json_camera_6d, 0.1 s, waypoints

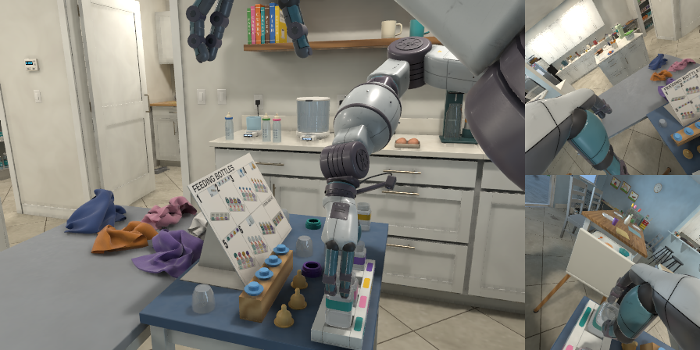R 161 215 813, 2 97 24, -35 23 -91, 36, tips 21 28 153, 31 83 155, 6 84 154. L -13 -182 575, 2 97 25, 96 5 -28, 119, tips 22 14 152, 30 -130 154, 6 -130 154. Base. Camera 535, -2 -97 -25
{"right": {"position": [0.161, 0.215, 0.813], "rotation": [0.938, 0.070, -0.339, -0.346, 0.233, -0.909], "gripper": 0.036, "thumb": [0.021, 0.028, 0.153], "index": [0.031, 0.083, 0.155], "middle": [0.006, 0.084, 0.154]}, "left": {"position": [-0.013, -0.182, 0.575], "rotation": [0.289, -0.245, 0.925, 0.957, 0.054, -0.285], "gripper": 0.119, "thumb": [0.022, 0.014, 0.152], "index": [0.030, -0.130, 0.154], "middle": [0.006, -0.130, 0.154]}, "base": [0.000, 0.000, 0.000]}

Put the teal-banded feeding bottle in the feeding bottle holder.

{"right": {"position": [0.161, 0.218, 0.813], "rotation": [0.942, 0.066, -0.330, -0.336, 0.241, -0.911], "gripper": 0.021, "thumb": [0.023, 0.046, 0.149], "index": [0.029, 0.072, 0.152], "middle": [0.006, 0.079, 0.152]}, "left": {"position": [-0.013, -0.181, 0.575], "rotation": [0.289, -0.246, 0.925, 0.957, 0.054, -0.285], "gripper": 0.119, "thumb": [0.022, 0.014, 0.152], "index": [0.030, -0.130, 0.154], "middle": [0.006, -0.130, 0.154]}, "base": [0.000, 0.000, 0.000]}
